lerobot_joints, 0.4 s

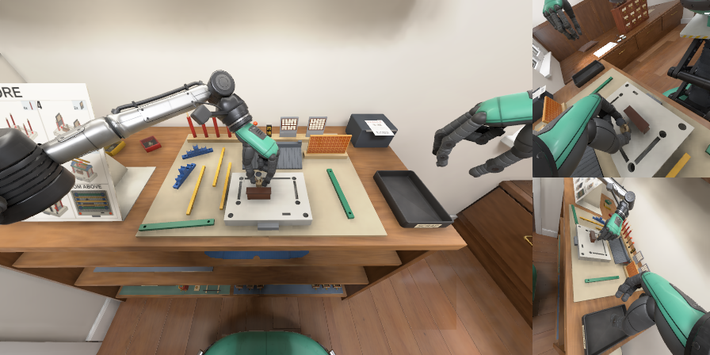R joints 148 98 -109 120 113 -80 -24, 419 -330 188, 2 1 -100, 64 77 2, 31, tips 15 24 124, 24 69 125, 6 70 125, -10 40 66, -21 39 60. L joints 97 28 -81 79 120 -83 -53, 496 17 59, -22 7 -97, 29 96 0, 5, tips 15 -32 124, 15 -60 126, 6 -44 68, -10 -41 61, -21 -40 55. Torso joints 153. Base. Head 0 33. Camera 195 0 391, 68 0 -73, 0 -100 0
{"right_j1.pos": 147.9, "right_j2.pos": 98.4, "right_j3.pos": -108.6, "right_j4.pos": 119.6, "right_j5.pos": 113.1, "right_j6.pos": -79.6, "right_j7.pos": -24.4, "right_grip.pos": 32, "right_thumb_x.pos": 14.7, "right_thumb_y.pos": 23.8, "right_thumb_z.pos": 124.4, "right_index_x.pos": 23.6, "right_index_y.pos": 69.0, "right_index_z.pos": 125.4, "right_middle_x.pos": 6.1, "right_middle_y.pos": 69.7, "right_middle_z.pos": 124.9, "right_ring_x.pos": -9.5, "right_ring_y.pos": 39.8, "right_ring_z.pos": 66.3, "right_little_x.pos": -21.4, "right_little_y.pos": 39.4, "right_little_z.pos": 59.5, "left_j1.pos": 96.6, "left_j2.pos": 27.8, "left_j3.pos": -81.2, "left_j4.pos": 78.6, "left_j5.pos": 119.7, "left_j6.pos": -83.1, "left_j7.pos": -53.2, "left_grip.pos": 6, "left_thumb_x.pos": 15.2, "left_thumb_y.pos": -31.8, "left_thumb_z.pos": 124.4, "left_index_x.pos": 15.5, "left_index_y.pos": -60.3, "left_index_z.pos": 125.8, "left_middle_x.pos": 6.4, "left_middle_y.pos": -43.9, "left_middle_z.pos": 67.9, "left_ring_x.pos": -9.6, "left_ring_y.pos": -40.9, "left_ring_z.pos": 60.7, "left_little_x.pos": -21.4, "left_little_y.pos": -40.0, "left_little_z.pos": 54.7, "t1.pos": 153.1, "forward.pos": 0.0, "left.pos": 0.0, "turn_left.pos": 0.0, "pan.pos": 0.0, "tilt.pos": 32.6}

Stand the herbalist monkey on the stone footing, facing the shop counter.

{"right_j1.pos": 147.9, "right_j2.pos": 98.4, "right_j3.pos": -108.6, "right_j4.pos": 119.5, "right_j5.pos": 113.1, "right_j6.pos": -79.6, "right_j7.pos": -24.4, "right_grip.pos": 32, "right_thumb_x.pos": 14.9, "right_thumb_y.pos": 24.4, "right_thumb_z.pos": 124.4, "right_index_x.pos": 23.6, "right_index_y.pos": 69.2, "right_index_z.pos": 125.4, "right_middle_x.pos": 6.1, "right_middle_y.pos": 70.0, "right_middle_z.pos": 124.9, "right_ring_x.pos": -9.6, "right_ring_y.pos": 40.3, "right_ring_z.pos": 65.8, "right_little_x.pos": -21.3, "right_little_y.pos": 39.4, "right_little_z.pos": 59.6, "left_j1.pos": 95.6, "left_j2.pos": 28.7, "left_j3.pos": -81.1, "left_j4.pos": 79.3, "left_j5.pos": 119.6, "left_j6.pos": -81.2, "left_j7.pos": -51.5, "left_grip.pos": 0, "left_thumb_x.pos": 15.9, "left_thumb_y.pos": -39.2, "left_thumb_z.pos": 122.6, "left_index_x.pos": 16.4, "left_index_y.pos": -53.4, "left_index_z.pos": 123.9, "left_middle_x.pos": 6.3, "left_middle_y.pos": -43.8, "left_middle_z.pos": 68.4, "left_ring_x.pos": -9.7, "left_ring_y.pos": -40.6, "left_ring_z.pos": 61.0, "left_little_x.pos": -21.1, "left_little_y.pos": -39.7, "left_little_z.pos": 55.2, "t1.pos": 153.1, "forward.pos": 0.0, "left.pos": -0.1, "turn_left.pos": 0.0, "pan.pos": 0.0, "tilt.pos": 32.6}
